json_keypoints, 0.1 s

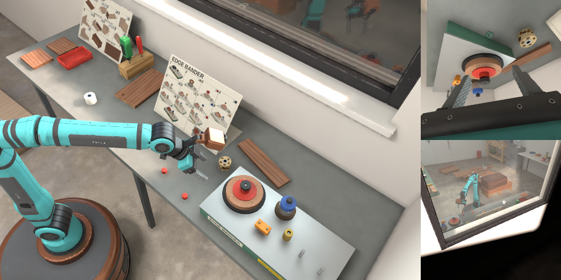R 509 -509 183, 39 -46 -80, 76 65 -1, 78. Base. Camera -23 -933 1175, 51 38 -77, 62 -79 2
{"arm": {"points": [462.7, -452.9, 278.5, 471.7, -540.3, 183.2, 546.3, -476.7, 182.4]}, "base": [0.0, 0.0, 0.000]}

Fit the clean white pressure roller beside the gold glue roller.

{"arm": {"points": [461.8, -381.6, 268.9, 479.4, -467.2, 173.2, 547.8, -397.0, 173.1]}}
